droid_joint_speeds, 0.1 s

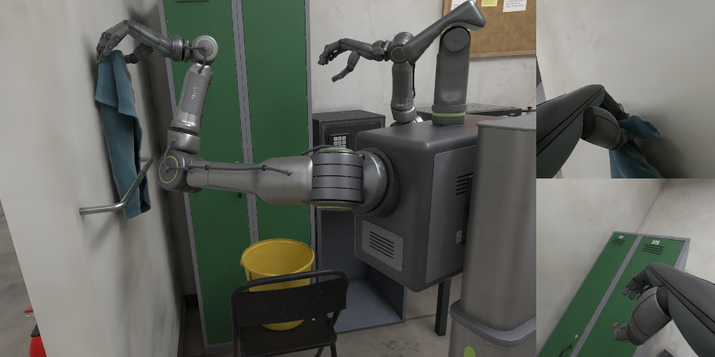R joints 76 32 125 43 -98 37, 629 -121 1391, 64 42 -64, 60 25 76, 60, tips 18 17 148, 25 94 149, 5 94 149, -15 95 145, -33 97 130. L joints 72 44 103 -54 -103 10, 596 598 1454, 13 87 -48, -9 -47 -88, 0, tips 20 -46 148, 27 -65 151, 5 -62 151, -15 -57 145, -33 -60 130. Torso joints 656. Camera -438 673 1400, 86 -42 -29, -46 -89 -6

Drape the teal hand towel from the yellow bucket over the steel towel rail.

[0.00, 0.00, 0.00, 0.00, 0.00, 0.00, 0.48, 0.000, 0.000, 0.000, 0.000, 0.000, 0.000, 0.000, 0.000, 0.000, 0.000, 0.000, 0.000, 0.000, 0.000, 0.000, -0.51, -0.02, 0.40, 0.09, -0.12, 0.21, 1.00, 0.000, 0.000, 0.000, 0.000, 0.000, 0.000, 0.000, 0.000, 0.000, 0.000, 0.000, 0.000, 0.000, 0.000, 0.000, 0.000]
